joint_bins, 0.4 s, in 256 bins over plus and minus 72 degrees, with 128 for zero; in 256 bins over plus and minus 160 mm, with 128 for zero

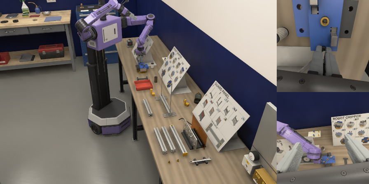R joints 130 39 101 116 86 69 18, 388 49 560, 47 67 -57, 82 -57 0, 94. L joints 97 53 60 129 55 82 5, 364 169 85, 0 0 -100, -75 -67 0, 8. Torso joints 815. Base. Camera 1741 -1558 1138, -53 65 -54, 78 63 -2

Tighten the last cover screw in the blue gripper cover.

128 128 128 128 128 128 128 255 139 122 117 125 137 119 40 1 128 128 128 128
